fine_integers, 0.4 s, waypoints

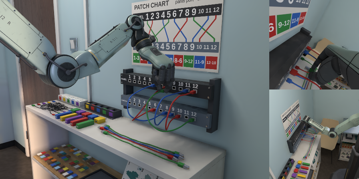R 398 571 236, 0 13 -99, 95 -32 -4, 1, tips 20 42 148, 21 71 150, 8 54 78, -14 51 69. Base. Camera 698 -254 411, -45 87 -20, 89 45 0
39792,57064,23621,-24653,-17611,-1190,134,2016,4205,14849,2137,7135,14982,826,5362,7831,-1408,5054,6938,0,0,0

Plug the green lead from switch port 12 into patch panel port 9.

40702,60046,23717,-24764,-18096,-1044,28,2055,5050,14605,2286,6225,14732,827,5361,7622,-1409,5164,6781,0,0,5
